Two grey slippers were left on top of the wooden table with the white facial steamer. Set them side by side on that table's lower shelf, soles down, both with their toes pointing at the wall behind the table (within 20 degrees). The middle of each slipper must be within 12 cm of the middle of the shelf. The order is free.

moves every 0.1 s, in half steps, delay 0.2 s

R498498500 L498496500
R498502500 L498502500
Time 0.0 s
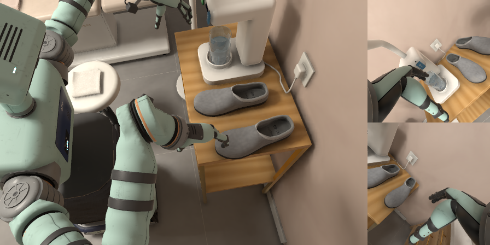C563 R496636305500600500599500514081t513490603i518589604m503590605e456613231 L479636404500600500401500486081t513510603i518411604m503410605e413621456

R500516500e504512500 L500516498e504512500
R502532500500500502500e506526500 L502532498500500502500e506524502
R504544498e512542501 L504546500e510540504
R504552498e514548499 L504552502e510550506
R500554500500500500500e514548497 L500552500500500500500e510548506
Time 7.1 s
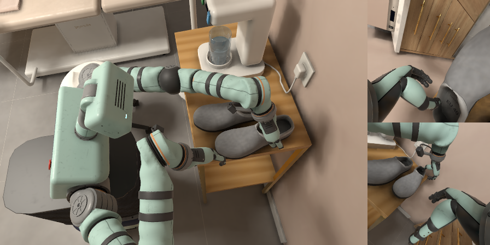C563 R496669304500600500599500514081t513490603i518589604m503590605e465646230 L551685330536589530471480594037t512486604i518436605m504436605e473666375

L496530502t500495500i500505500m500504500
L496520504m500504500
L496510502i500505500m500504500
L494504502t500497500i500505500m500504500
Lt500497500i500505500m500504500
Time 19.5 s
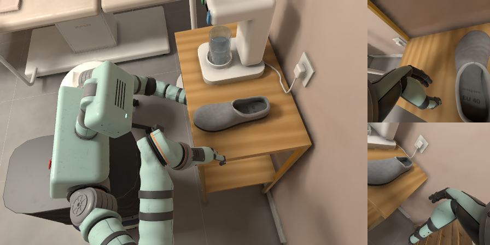C563 R496669305500600500599500514081t513490603i518589604m503590605e465647230 L508800404481591463449459424037t513485605i518436605m504435605e433744428

L447476524484548507500
L435466519482548501500
L421452513478546493500
L412440506474542489500e419466565
L408430498471538485500
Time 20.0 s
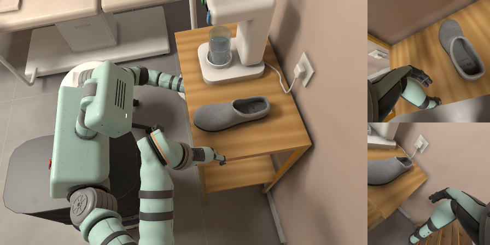C563 R497669305499600500599501514081t513490603i518589604m503590605e465647230 L494795410459584465425447461037t513485605i518436605m504435605e423740441

L406422490467536481500
L411416486463534480500e405470532
L417412482463532482500e415472520
L427408479463532482500e431472513
L435402477465534482500e450474510
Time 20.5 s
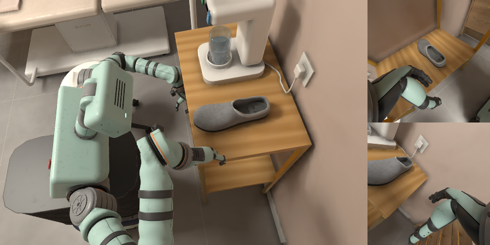C563 R496669305500600500599500514081t513490603i518589604m503590605e465647230 L469775409459581458410458506037t513485605i518436605m504435605e396730455

L447394474469538483500e473474513
L461388470473542483500e501472516
L479380469481544481500e533466521
L497374468489544477500e561460527
L515374467497542474500e587452526
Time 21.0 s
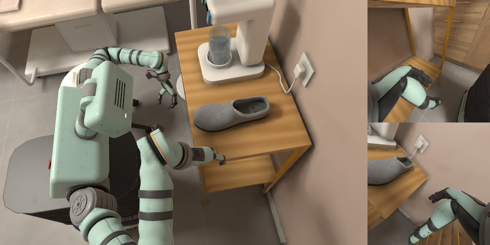C563 R496669305500600500599501514081t513490603i518589604m503590605e465647230 L453748402458575450413482546037t513485605i518436605m504435605e383722459

L530374465503540470500e605442523
L542378464507536466500
L554382462510532462500
L562388461514528461500e621432487
L568394459516524459500e623442471
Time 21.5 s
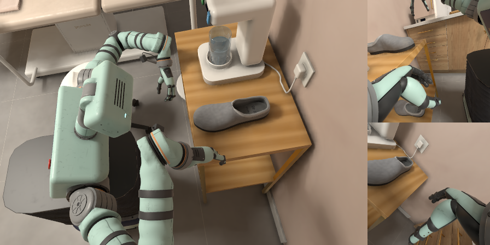C563 R496669305500600500599501514081t513490603i518589604m503590605e465647230 L459715393463587467436502577037t513485605i518436605m504435605e407707465

L576402453518520459500e626448456
L582410446520518459500e627450438
L585422436524516463500e624450421
L587436426525514467500
L594454420529512473500
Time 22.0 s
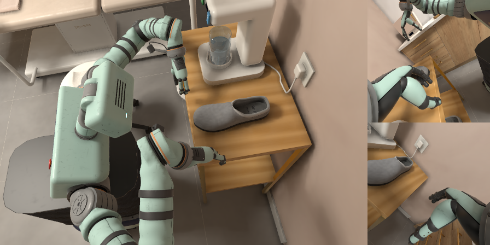C563 R497669305500600500599500514081t513490603i518589604m503590605e465647230 L480689382492599489459507591037t513485605i518436605m504435605e440689456

L598470418533510477500
L602486418535512482500
L603498424535512484500
L599506438533512485500
L590510454529514487500e535498387
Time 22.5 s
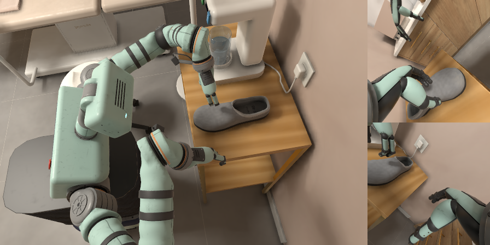C563 R497669304500600500599501514081t513490603i518589604m503590605e465646230 L508679363513598518472486595037t513485605i518436605m504435605e467674428

L574510467523512489500
L555508478516510491500
L528502491508506492500
L506498498
hold
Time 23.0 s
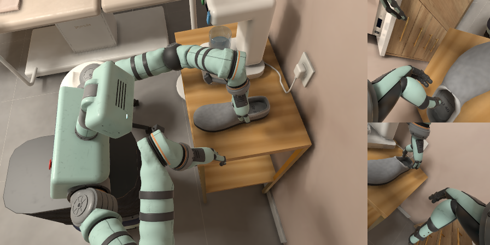C563 R497669304500600500599500514081t513490603i518589604m503590605e465647230 L531682352523589538482465592037t513485605i518436605m504435605e475670401

hold
L500518500500500498500
L504538500
L504546500500502498500
L502542500t500495499i500502500m500502500
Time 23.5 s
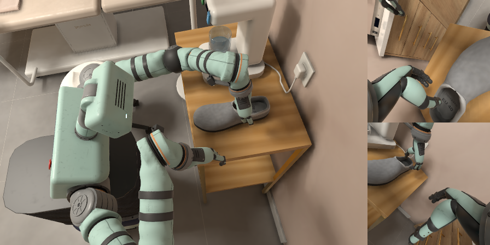C563 R496669304500600500599500514081t513490603i518589604m503590605e465647230 L532683351526588539482465592037t513485605i518436605m504435605e475672401

L498530502t500493499i500504500m500505500
L496518502t500494500i500504500
L496510502t500501500i500504500m500505500
L498504500t500502500i500504500m500505500
L498500500i500504500m500505500
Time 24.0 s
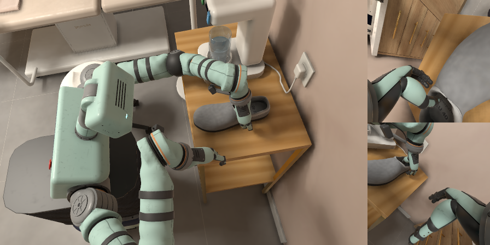C563 R496669304500600500599500514081t513490603i518589604m503590605e465647230 L533694351527588539482465592029t513481604i518439605m504439605e476679403

Li500504500m500505500
Li500504500m500505500
Li500504500m500505500
Li500504500m500505500
L498496502i500504500m500505500
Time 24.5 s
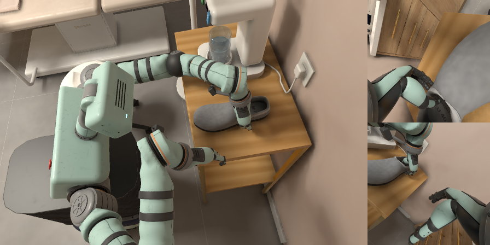C563 R496669304500600500599500514081t513490603i518589604m503590605e465647230 L534695351527588539482465592025t513483604i518445605m504446605e476680403

Li500504500m500505500
Li500504500m500505500
Li500504500m500505500
Li500505500m500505500
Li500505500m500500499
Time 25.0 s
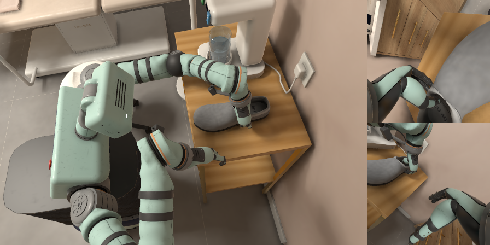C563 R496669304500600500599500514081t513490603i518589604m503590605e465647230 L534695351527588539482465592018t513483604i518451605m504453605e476680403

L496494502t501485497i499507497m500504497
L494486502t503469490i499515492m500508495
L490476500t505457480i498524485m501513492
L484464499t504462482i497525485m501513493
L480452499t504462482i494525486m502516492
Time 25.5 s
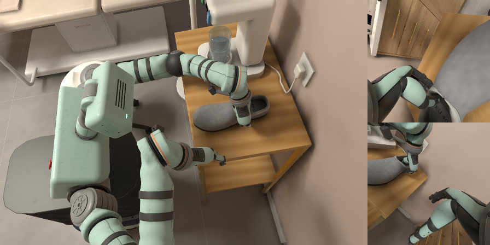C563 R497669304500600500599501514081t513490603i518589604m503590605e465647230 L533694351527588539482465592012t513479604i519454605m503456604e476679403

L480448499t504464482i496527484
L482454499m501516491
L486466499i498527483
L492480500
L496492502
